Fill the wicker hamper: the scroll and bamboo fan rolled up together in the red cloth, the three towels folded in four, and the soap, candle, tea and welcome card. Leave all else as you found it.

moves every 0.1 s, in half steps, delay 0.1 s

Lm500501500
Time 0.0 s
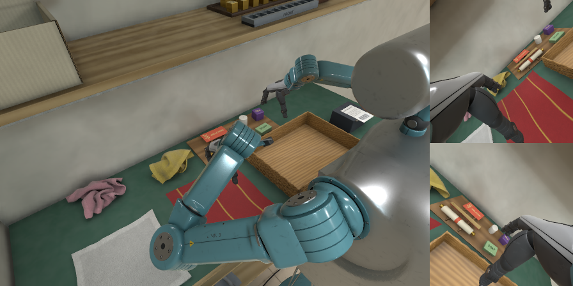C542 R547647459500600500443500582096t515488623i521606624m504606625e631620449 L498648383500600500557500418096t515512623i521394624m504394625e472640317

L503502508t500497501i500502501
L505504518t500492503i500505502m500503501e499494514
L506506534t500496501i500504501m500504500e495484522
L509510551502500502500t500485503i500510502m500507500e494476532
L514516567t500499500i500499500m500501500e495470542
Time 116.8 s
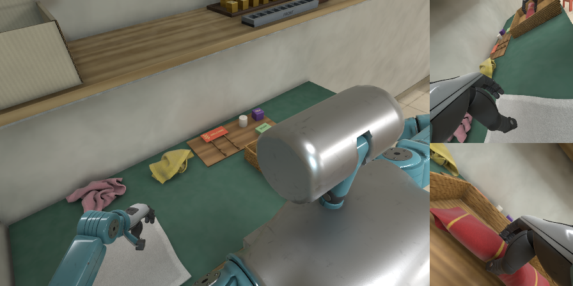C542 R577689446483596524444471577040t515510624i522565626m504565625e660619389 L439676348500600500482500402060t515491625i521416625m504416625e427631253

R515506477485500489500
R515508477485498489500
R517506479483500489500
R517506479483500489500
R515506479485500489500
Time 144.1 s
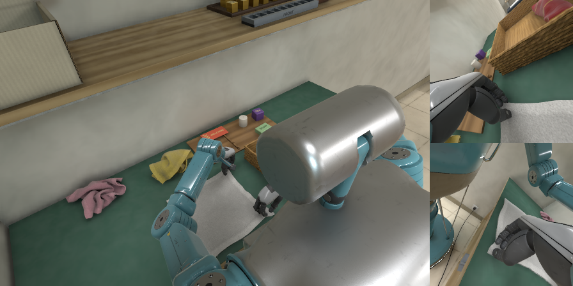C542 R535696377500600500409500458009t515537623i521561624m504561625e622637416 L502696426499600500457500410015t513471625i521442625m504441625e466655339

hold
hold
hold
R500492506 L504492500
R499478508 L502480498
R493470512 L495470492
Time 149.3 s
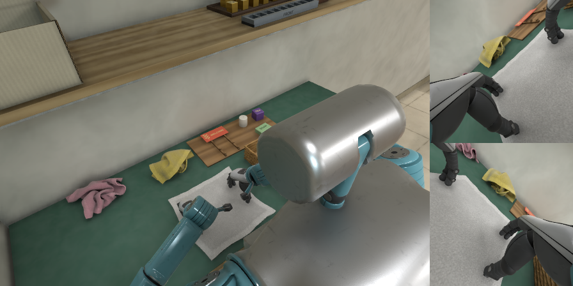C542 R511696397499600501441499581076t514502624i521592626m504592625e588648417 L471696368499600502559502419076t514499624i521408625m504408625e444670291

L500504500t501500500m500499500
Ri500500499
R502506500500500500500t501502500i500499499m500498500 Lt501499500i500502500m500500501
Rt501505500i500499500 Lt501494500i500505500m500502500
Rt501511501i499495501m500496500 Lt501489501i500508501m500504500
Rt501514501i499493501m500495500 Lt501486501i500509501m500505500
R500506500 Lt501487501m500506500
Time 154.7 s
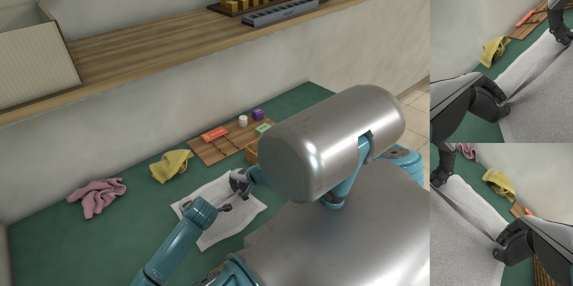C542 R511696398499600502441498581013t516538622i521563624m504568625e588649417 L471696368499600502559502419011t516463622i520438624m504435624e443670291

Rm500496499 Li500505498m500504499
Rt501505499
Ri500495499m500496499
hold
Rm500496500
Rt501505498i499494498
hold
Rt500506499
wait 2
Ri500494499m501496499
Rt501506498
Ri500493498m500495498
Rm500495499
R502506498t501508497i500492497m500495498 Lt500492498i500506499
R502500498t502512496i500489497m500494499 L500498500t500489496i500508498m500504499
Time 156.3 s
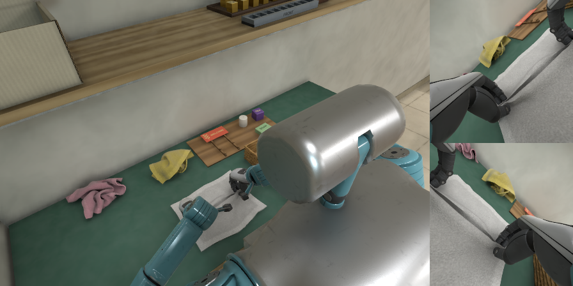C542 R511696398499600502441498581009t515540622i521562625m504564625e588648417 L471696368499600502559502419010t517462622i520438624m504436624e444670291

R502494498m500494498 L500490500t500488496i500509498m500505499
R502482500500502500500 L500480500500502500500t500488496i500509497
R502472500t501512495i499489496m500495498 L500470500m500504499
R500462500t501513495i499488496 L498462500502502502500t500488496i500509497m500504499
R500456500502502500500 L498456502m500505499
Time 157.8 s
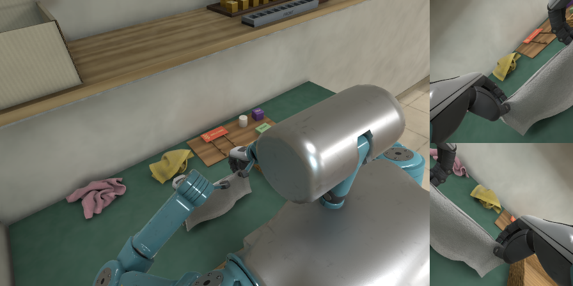C542 R510669399498600504443496582005t516541622i522561625m505562624e583636420 L469669370497600504557505418005t518460622i521439625m504440625e436656304

Re500482504 L500492500e494488504
R500498502
hold
hold
hold
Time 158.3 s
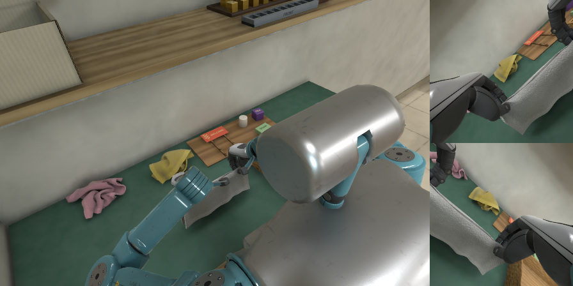C542 R510668399497600504443495582005t516541622i522561625m505562624e583633421 L469667370497600504557505418005t518460622i521439625m504440625e435654305

hold
hold
hold
hold
hold
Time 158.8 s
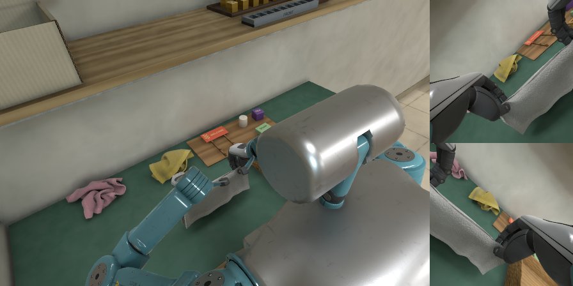C542 R510668399497600505443495582005t516541622i522561625m505562624e583633421 L469667370497600505557505418005t518460622i521439625m504440625e435654305

hold
hold
hold
hold
hold
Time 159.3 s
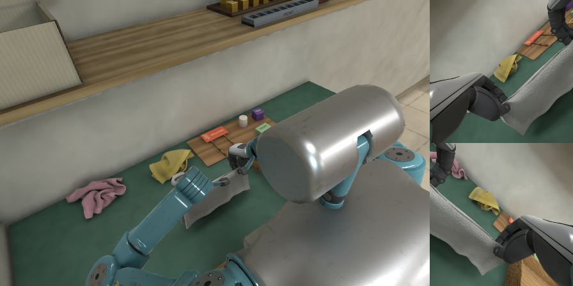C542 R510668399497600505443495582005t516541622i522561625m505562624e583633421 L469667370497600504557505418005t518460622i521439625m504440625e435655305

hold
hold
hold
hold
hold
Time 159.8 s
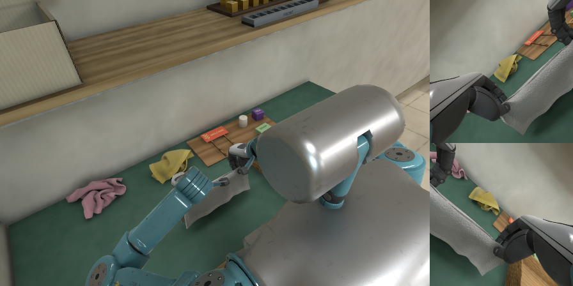C542 R510668399497600505443495582005t516541622i522561625m505562624e583633421 L469667370497600504557505418005t518460622i521439625m504440625e435655305

hold
hold
hold
hold
hold
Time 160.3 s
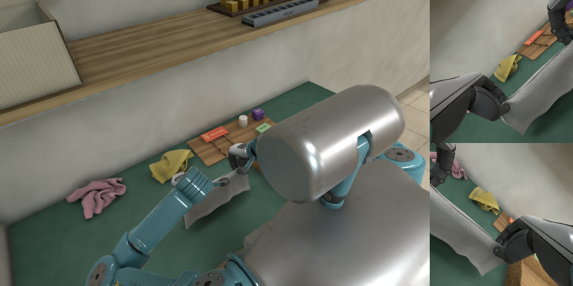C542 R510668399497600505443495582005t516541622i522561625m505562624e583633421 L469667370497600504557505418005t518460622i521439625m504440625e435655305

hold
hold
hold
hold
hold
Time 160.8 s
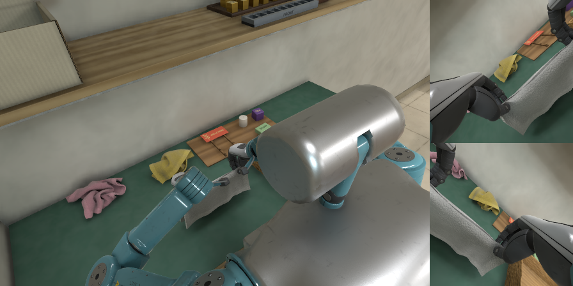C542 R510668399497600505443495582005t516541622i522561625m505562624e583633421 L469667370497600504557505418005t518460622i521439625m504440625e435655305

hold
hold
hold
hold
hold
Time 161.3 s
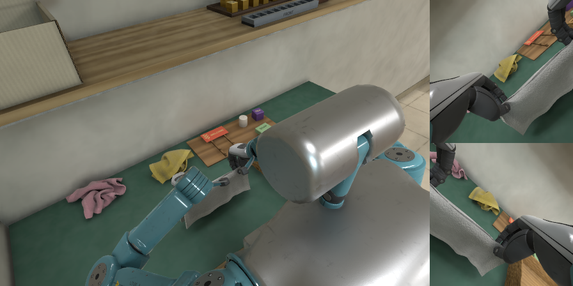C542 R510668399497600505443495582005t516541622i522561625m505562624e583633421 L469667370497600504557505418005t518460622i521439625m504440625e435655305

hold
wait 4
R496502504498500500500 L496502504e496492500
R493504511498500498500 L493504511498500500500e492486501
R489508517496500496500 L489508517496500498500e488478501
R487510521494500496500 L485510521494500496500e486472501
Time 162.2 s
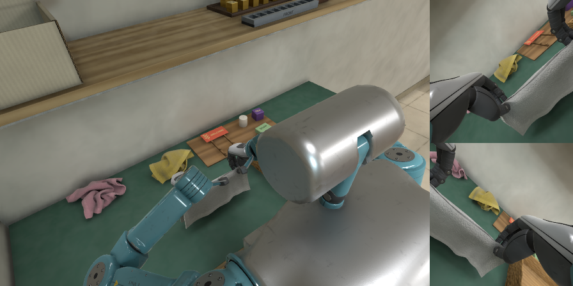C542 R509668401498600503443496582005t516541622i522561625m505562624e583633421 L468668372497600503556504418005t518460622i521439625m504440625e434652305

R484514527494500496500 L482514525494500494500e488474501
R480518531494500494500 L480518529494500494500e494484504
R478522530492500495500 L478522532492500495500e500494506
R480524529490500495500 L478524532489500493500
R482526529490500495500 L480524529491500493500
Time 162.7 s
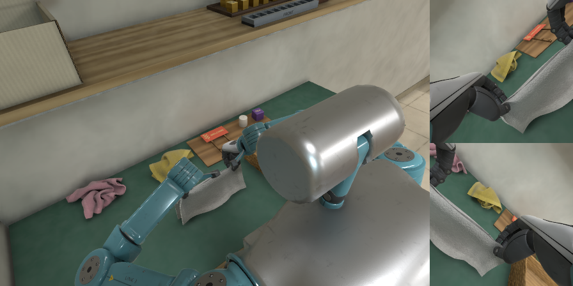C542 R504673408503600496443505582005t516541622i522561625m505561624e583634421 L463673379502600496557496418005t518460623i521440625m504440624e433648306

R482528529489500493500 L482526527492500495500
R480528527491500493500 L482528527490500495500
R482528527490500495500 L482528527489500493500
R484528527489500493500 L482528527489500493500
R482528527489500493500 L482528527489500493500
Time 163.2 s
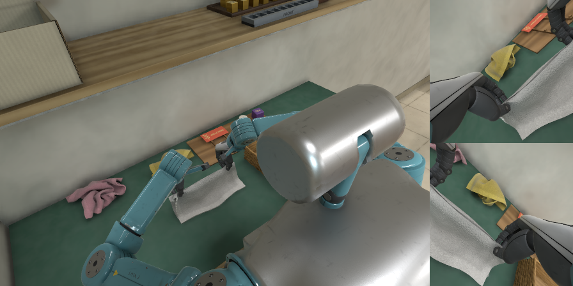C542 R500680415509599486444517581006t516540623i521560625m505561624e579637419 L458680386509599487556484419005t518461623i521440624m504440624e435649310

R482530525488500493500 L482530527487500491500
R484532525488500493500 L482530525487500491500
R484530527485500491500 L482530525487500491500
R482530527485500489500 L482530527485500491500
R482526525485500489500 L484528525485500489500
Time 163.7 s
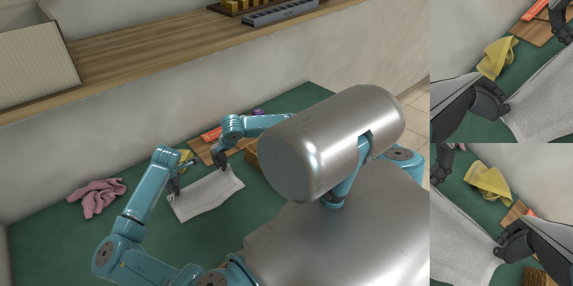C542 R496687420517596476446529579006t516540623i521560625m505561624e574638418 L454687392516596476554471421005t517461623i521441624m504440624e438649315

R485522521487500491500t502515494m500496499 L487522521487500491500
R491516515490500495500 L491514515489500493500
R495510508494500496500i499489496 L495510508494500496500t500485494
R498506504m500496499 L496506504
L498502500500500500500
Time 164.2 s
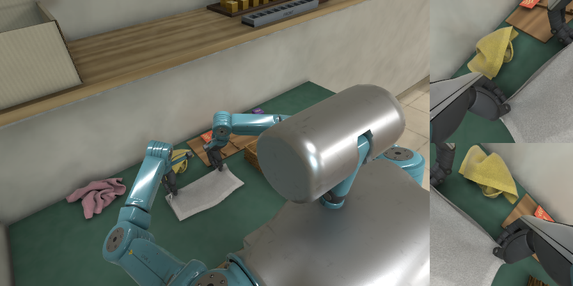C542 R492693425524591465448542575005t516539623i521560625m505560624e566639414 L451692396524591466551458425005t517461623i521441624m504441624e442648323

R500500500500500500500
L500500500
hold
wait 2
R500500502 L500500500498500500500
Rt501514495i499490497 L498500502i500510497
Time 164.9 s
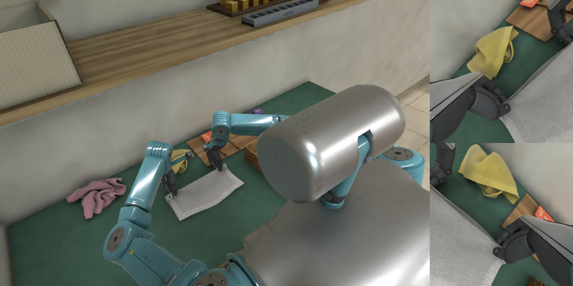C542 R492693425524591466448542575005t516539623i521560625m505560624e566639414 L451692396524591466551458425005t517461623i521441624m504441624e442648323

R498498502t501509497i499493498m500498499 L498498502t499490496i500507498m500502499
Rt500499500i500499500m500501501 Lt498500499i500501500m500499500
Rt500493501i500503500m500503501 Lt498507501i500497501m500497501
Rt500492501i500503500 Lt498508501i500496501m500497501
Rt500493500i500503500m499502500 Lt498507501i500496501m500497501
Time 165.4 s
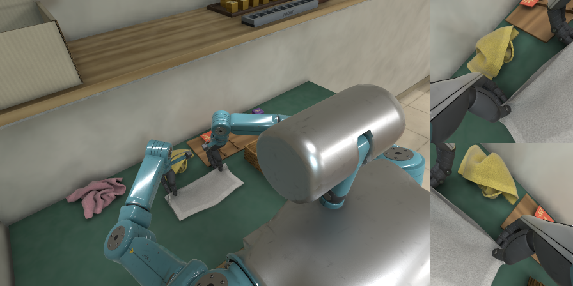C542 R492692425524591465448542575014t515533624i521562625m505562625e566638414 L451692397524591465551458425013t516467624i521439625m504438625e442647323

Rt500495500i500503500m500502500 Lt499506501i500496501m500497501
Rt500495500i500505500m500505500 Lt499505500i500495500m500495500
R500500502 L500500502
Lt500502500
Rt500497500i500502500m500502500 Lt500502500i500498500m500498500
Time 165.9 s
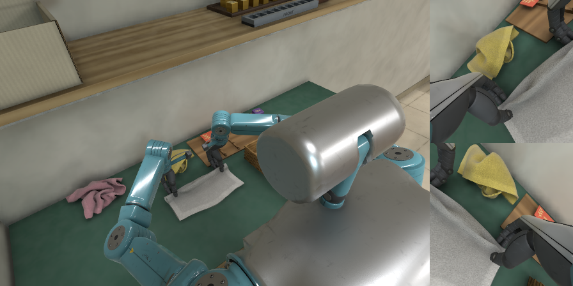C542 R492692426524591465448542575026t515527624i521567625m504567625e566638414 L451692397524591465551458425026t515474624i521433625m504433625e442647323

Rt500495500i500504500m500504500 L500498500t500504500i500496500m500496500
R498498500 Lm500496500
hold
Rt500498500i500502500m500503500 L498500500t500502500i500498500m500498500
Rt500495500i500505500m500505500 L498500502t500505500i500495500m500495500
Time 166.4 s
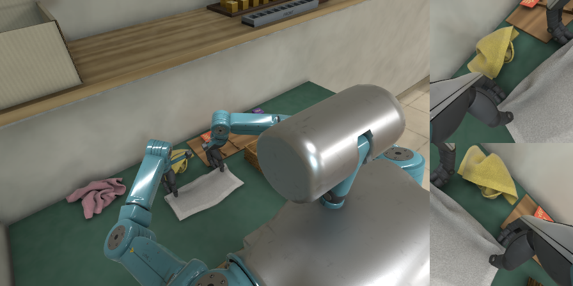C542 R492692426524591465448542575034t515522624i521572625m504572625e566638414 L451692397524591465551458425034t515477624i521429625m504428625e442647323

hold
hold
hold
hold
R500500502t500497500i500502500m500503500 Lt501503500i500498500m500498500
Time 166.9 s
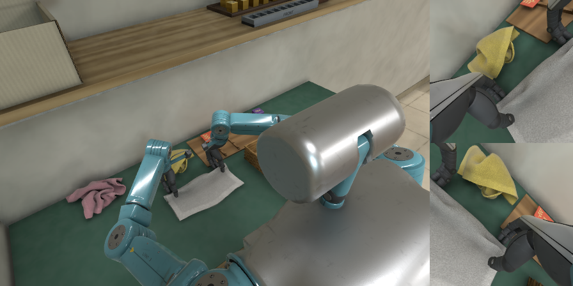C542 R492692426524591465448542575043t515518624i521576625m504576625e566638414 L450692397524591465551458425043t515482624i521424625m504424625e442647324

Ri500503500 Lt501504500i500497500m500497500
L500498500
hold
Rt500498500i500502500m500502500 Lt500502500i500498500m500498500
hold
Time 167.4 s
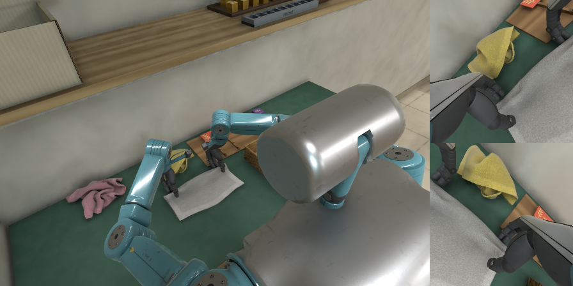C542 R492692426524591465448542575049t515515624i521579625m504579625e566638414 L450692397524591465551458425050t515486624i521421625m504421625e442647324

hold
hold
hold
R500492500502498502500t500499500i500501500m500501500 L498494502504500502500t500501500i500499500m500499500
R498484500506496504500t500497500i500502500m500502500 L498484502508500503500t500503500i500497500m500498500
R498472502513494509500i500502500m500502500 L498474500512500507500m500497500
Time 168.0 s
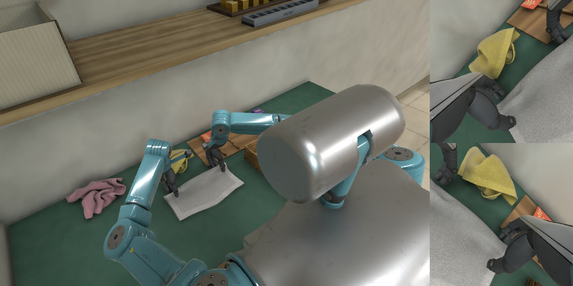C542 R492691426523592468447540575053t515513624i521581625m504581625e567638415 L450690398522592468552461424053t515487624i521419625m504419625e442647323

R500466500515492511500i500502500m500502500 L498466498515500511500
R500464500517490513500t501497500i500503500m500503500e527480516 L498464496517500513500t500502500i500498500m500498500
R500468500517486513500e527484514 L496468496517500511500
R500474498513482511500t500497500i500503500m500503500 L495476492515502509500
R500480494511480509500t500498500 L495480490512504507500
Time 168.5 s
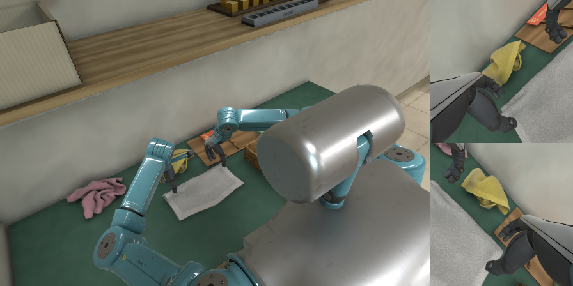C542 R491683426515597483435523572061t515509624i521585625m504585625e573635418 L449682397513597481555477419059t515490624i521416625m504416625e438647317

R499482492511480509500t500497500i500503500m500503500 L493484486512508507500e480496471
R499484490509478509500t500498500i500502500m500502500 L493486482512512507500
R499486490507476510500t500497500i500503500m500503500 L493486478510516505500
R501488488507474510500 L492488476510518505500
R499490484507472510500t500497500i500503500m500503500 L492488472510520503500
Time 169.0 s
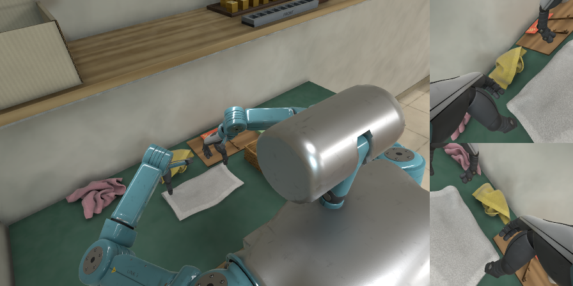C542 R491679425510599493421512560067t515506624i521588625m504588625e578634420 L447679393506599490547489413059t515490624i521416625m504416625e433646310

R499490482507472508500 L492490468510524503500
R499492480505470508500t500497500i500502500m500502500 L490492465508526503500
R501494480503468508500i500502500 L489494461506528504500
R500496476502466506500t500498500m500502500 L489494459506532502500
R500496476502464504500 L489496457504534502500
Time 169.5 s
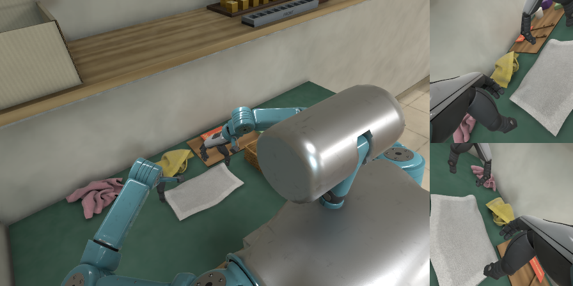C542 R491677420503600499407503536073t515503624i521591625m504591625e584635421 L445676384501600498526498403059t515490624i521416625m504416625e428646296

R500496476500466504500i500501500 L489498459504530500500
R501498478498472504500 L492500462502526500500
R501500484498480502500e504494502 L492500472500522500500
R499500488500486500500 L495500480500516500500
R500498496500492500500 L497500490
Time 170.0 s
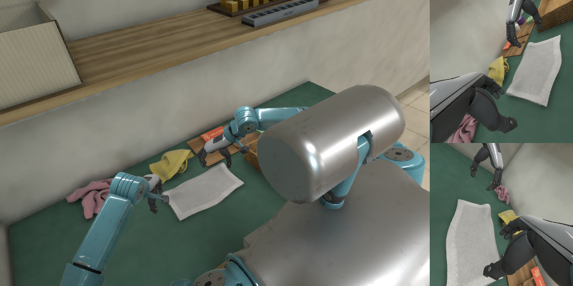C542 R491676414500600500401500511075t515502624i521592625m504592625e586635421 L442676375500600500500500400059t515490624i521416625m504416625e425643281

R500500498
hold
hold
R496500498500494500500
R494500494500488500500t500499500m500501500
R487502491500480500500
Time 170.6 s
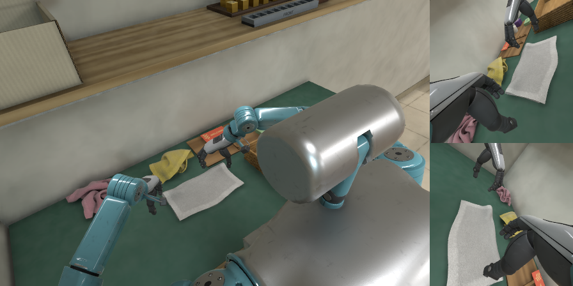C542 R490676413500600500400500506075t515502624i521592625m504592625e585635421 L442676374500600500499500400059t515490624i521416625m504416625e425643281

R483502487500472502500i500501500
R479506485500466502500t500499500
R477508483500464500500t500499500i500501500m500501500
R477510483498464500500
R479512483498466500500t500499500i500501500
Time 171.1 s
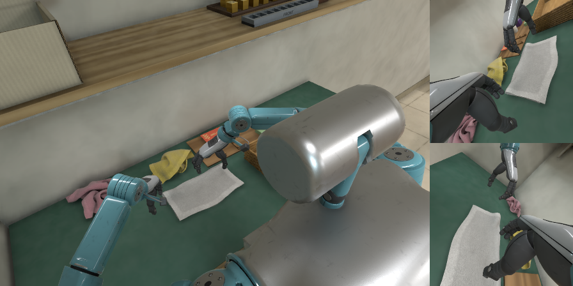C542 R486677410500600500402500482078t515500624i521593625m504593625e580636420 L442676374500600500499500400059t515490624i521416625m504416625e425643281

R481516485500470502500
R481518487500474502500
R483520489500476500500
R485520489500478500500m500501500
R487522491500482500500
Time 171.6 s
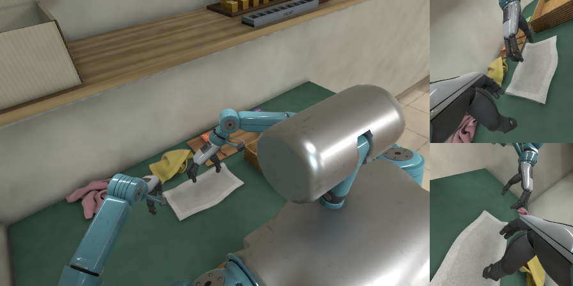C542 R481681406499600499410499456079t515500624i521594625m504594625e572639417 L442676374500600500499500400059t515490624i521416625m504416625e425643281

R489522493500486500500
R491524493500488500500
R492528495502490500500
R494534496502494500500
R496536496500496500500
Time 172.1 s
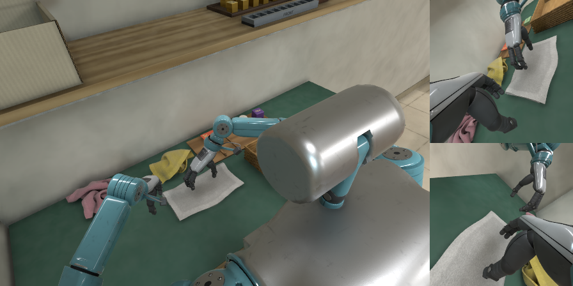C542 R478688404499600500417499444080t515499624i521594625m504594625e567642413 L442676374500600500499500400059t515490624i521416625m504416625e425643281

R498534498
R498526500
R500520500
R500514500
hold
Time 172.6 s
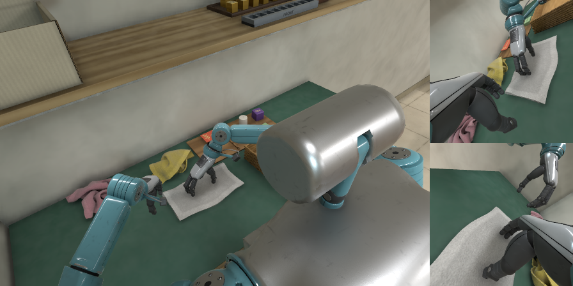C542 R477695404499600499418499443080t515499624i521594625m504594625e566645412 L442676374500600500499500400059t515490624i521416625m504416625e425643281

Ri500501500
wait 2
Rt500504500i500498500m500499500
Rt500509501i500494500m500497500
Rt501515501i500491501m500495500
Rm500495500
Rt501515500i499492500m500494500
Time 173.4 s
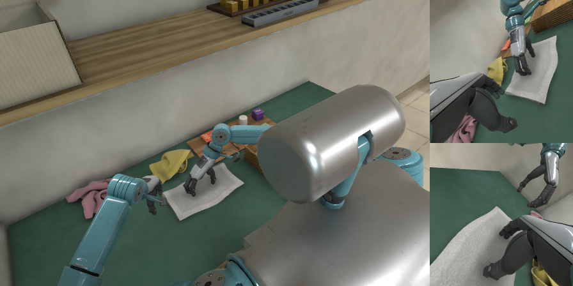C542 R477695404499600499418499443073t515503625i521589626m504592625e566645412 L442676374500600500499500400059t515490624i521416625m504416625e425643281

Rt501513500m500495500
Rt500513500i500493500m500495500
Ri500494500m500494500
Rt500512499i500493500m500494500
hold
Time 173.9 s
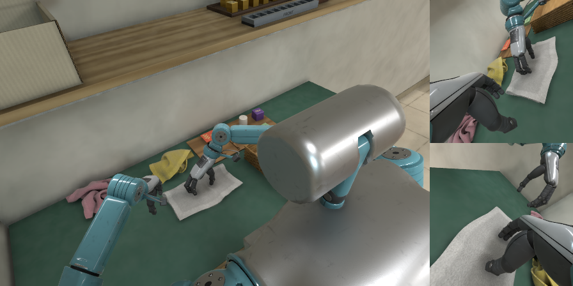C542 R477695404499600499418499443059t515510625i521583626m504586625e566645412 L442676374500600500499500400059t515490624i521416625m504416625e425643281

Rt501512499i500493500m500495500
Ri500494499m500494500
Rt501507499i500495499
Rt500502500i500499500m500497500
Rt500499500i500501500
Rt500498500i500502500
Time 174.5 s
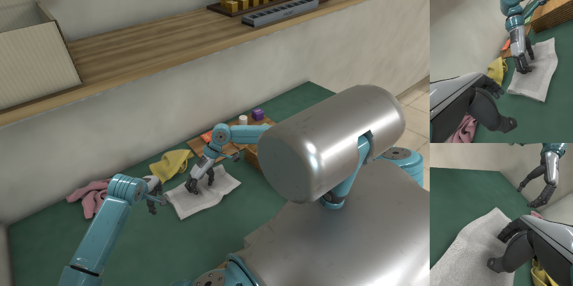C542 R477695404499600499418499443050t515515624i521578625m504582625e566645412 L442676374500600500499500400059t515490624i521416625m504416625e425643281

Rt500501500i500499500m500499500
Rt500506500i500496500m500498500
Rt501511499i500493500m500496500
Rt501514498i500491499m500495499
Rt501514498m500495499
Rt501513498i500492499m500495499
Rt501509499i500493499m500495500
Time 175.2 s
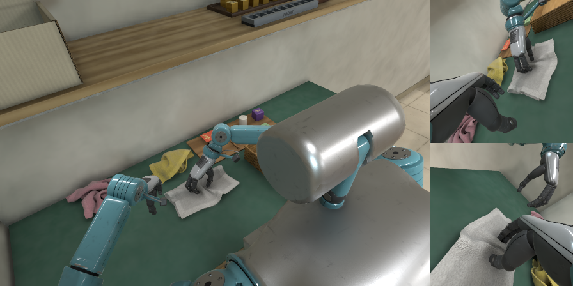C542 R477695404499600499418499443036t516524623i521572625m504578624e566645412 L442676374500600500499500400059t515490624i521416625m504416625e425643281

Rt500507499i500493499m500495500
Rt500507499i500493499m500495500
Rm500495500
Rt500507499i500494499m500494499
hold
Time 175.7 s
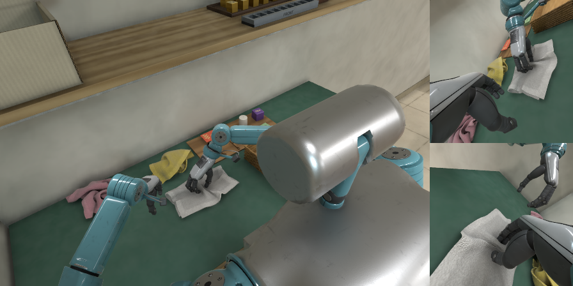C542 R477695404499600499418499443023t516532623i521566624m504573625e566646412 L442676374500600500499500400059t515490624i521416625m504416625e425643281

Rt500506499i500494499m500494499
hold
Rt501505499i500494499m500495500
Rt501505499i500493499
hold
Rt500505499m500495499
Rt500506499i499493498
Ri499492498m500495499
Rm500495499
